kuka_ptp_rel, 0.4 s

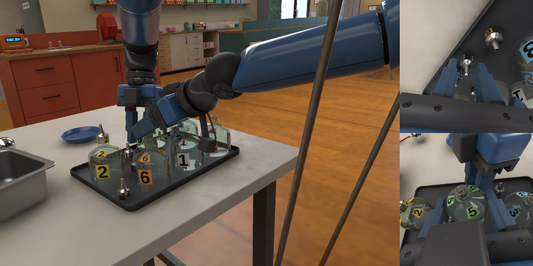R joints -47 7 69 -31 -21 36, 501 168 82, 71 48 -52, 56 -83 0, 64. L joints -7 39 28 -8 -81 152, 566 189 36, -21 16 -96, -60 -80 0, 31. Torso joints 802. Base. Camera -109 255 282, 90 -28 -34, -32 -95 -5

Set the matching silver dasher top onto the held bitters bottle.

R: PTP_REL {A1 0.03, A2 0.05, A3 -0.08, A4 0.05, A5 0.04, A6 -0.05}
R: GRIP(54.0)
L: PTP_REL {A1 0.00, A2 0.20, A3 -0.43, A4 0.00, A5 0.21, A6 0.02}
L: GRIP(0.2)
